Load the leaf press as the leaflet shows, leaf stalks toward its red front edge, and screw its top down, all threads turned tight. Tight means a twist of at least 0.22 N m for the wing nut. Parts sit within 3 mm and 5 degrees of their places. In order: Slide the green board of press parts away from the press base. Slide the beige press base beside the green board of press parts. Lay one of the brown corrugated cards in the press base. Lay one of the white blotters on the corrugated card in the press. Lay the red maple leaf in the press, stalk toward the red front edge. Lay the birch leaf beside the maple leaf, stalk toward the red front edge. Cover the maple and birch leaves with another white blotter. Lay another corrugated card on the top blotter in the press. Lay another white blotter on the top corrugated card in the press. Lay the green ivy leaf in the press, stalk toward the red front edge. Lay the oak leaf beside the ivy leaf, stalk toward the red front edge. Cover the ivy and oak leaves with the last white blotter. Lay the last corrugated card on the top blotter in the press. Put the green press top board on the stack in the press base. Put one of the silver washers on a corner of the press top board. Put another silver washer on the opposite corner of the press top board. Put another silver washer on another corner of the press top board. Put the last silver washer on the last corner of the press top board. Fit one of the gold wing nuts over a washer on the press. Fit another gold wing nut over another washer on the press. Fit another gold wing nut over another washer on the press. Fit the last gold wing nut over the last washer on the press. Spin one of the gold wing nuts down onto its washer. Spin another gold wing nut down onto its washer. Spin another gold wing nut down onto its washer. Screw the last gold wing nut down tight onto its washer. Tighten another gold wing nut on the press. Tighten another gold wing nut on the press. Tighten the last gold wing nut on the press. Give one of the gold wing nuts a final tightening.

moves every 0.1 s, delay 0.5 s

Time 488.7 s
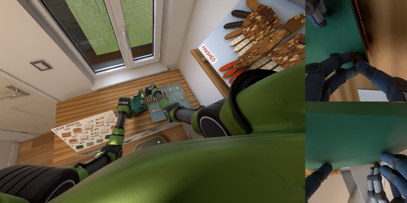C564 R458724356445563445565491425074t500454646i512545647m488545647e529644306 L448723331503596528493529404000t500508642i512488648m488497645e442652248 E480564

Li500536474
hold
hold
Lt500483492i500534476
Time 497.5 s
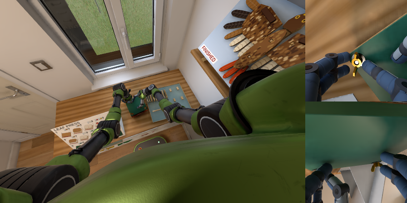C564 R457724355445562444565491425074t500454645i512545646m488545647e529644305 L434723362472596509591529471014t500517645i512485646m488485647e438640280 E480564

Lt500499500i500501500m500503500
L500501501500501500500t500488495i500508496m500508496
Ri500488501 L500501500500508500500t500477489i500516492m500515492
L499501500500516500500t500470483i500522488m500522488
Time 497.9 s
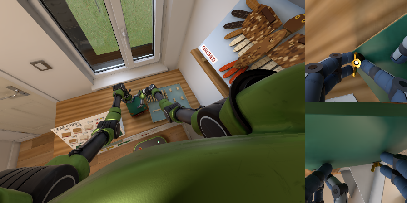C564 R457724355445562444565491425074t500454645i512545646m488545647e529644305 L434723362472596509591529471008t500516646i512490647m488491647e438640280 E480564

L499500500500522500500t500473484i500522488
Ri500488500 L498500500500525500500t500473485i500523487
L498500500500525500500i500524487m500519489
Rt500497501 L498500501500525500500t500474486
L498500501500525501500
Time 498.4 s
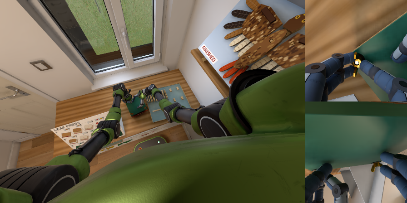C564 R457724355445562444565490425074t500454645i512545647m488545647e529644305 L434724362473596511589529464004t500513644i512491647m488494646e438640280 E480564

L498500501500526501500
L498500501500526501500
L498500501500525501500
L498500501500525501500
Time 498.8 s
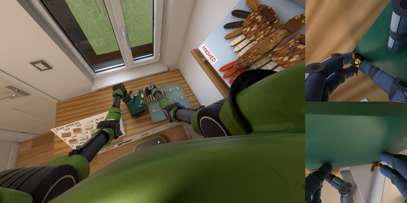C564 R457724355445562444566490425074t500454645i512545647m488545647e529644305 L434724362478596518575529441003t500513644i512491647m488495646e438640280 E480564

Ri500488499 L498500501501525501500
L498500502501525500500
L499500502501525500500
Rt500496500 L499500502500525501500
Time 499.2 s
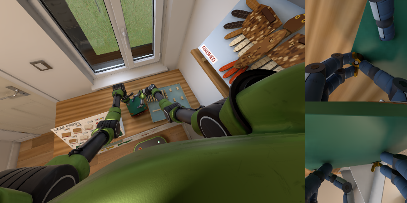C564 R457724355445562444565491425074t500454646i512545647m488545647e529644305 L434724362485596524552529419003t500513644i512491647m488495646e438640280 E480564

L498500502500526501500
L498500502501526501500i500525486m500518490
L499500502501525500500
L499500502501525500500
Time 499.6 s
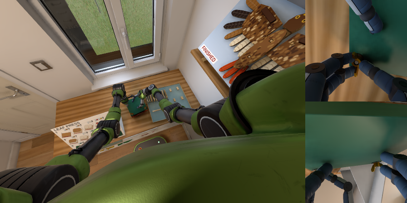C564 R457724355445562445565491425074t500454646i512545647m488545647e529644305 L434724362493596528527529408003t500513644i512491647m488495646e438640281 E480564

L499500502501525500500
Rt500497500 L499500502501525501500
Ri500487500 L499500502501525501500
L499500502501525501500
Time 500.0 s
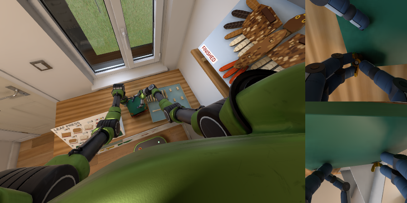C564 R457724355445562445565491425074t500454646i512545646m488545647e529644305 L433724362501596529499529404003t500513644i512491647m488495646e438640281 E480564

L499500503501526500500
L499500503501526500500
L499500503501525500500
L499500503501525500500
